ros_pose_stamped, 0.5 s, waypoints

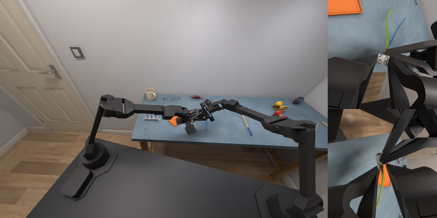R 439 -51 128, -25 75 -60, 2 63 78, 15. L 411 -36 131, 47 -45 -76, 23 -77 60, 19. Camera -127 21 712, 71 19 -68, 25 -97 0
right_pose: {position: {x: 0.4385, y: -0.0506, z: 0.1277}, orientation: {x: 0.047, y: -0.895, z: -0.428, w: 0.120}}
right_gripper: {position: 0.0154}
left_pose: {position: {x: 0.4114, y: -0.0363, z: 0.1311}, orientation: {x: 0.920, y: 0.185, z: 0.196, w: 0.285}}
left_gripper: {position: 0.0194}

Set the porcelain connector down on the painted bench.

right_pose: {position: {x: 0.4401, y: -0.0710, z: 0.1379}, orientation: {x: 0.031, y: -0.895, z: -0.430, w: 0.115}}
right_gripper: {position: 0.0153}
left_pose: {position: {x: 0.4104, y: -0.0377, z: 0.1320}, orientation: {x: 0.919, y: 0.187, z: 0.196, w: 0.287}}
left_gripper: {position: 0.0091}
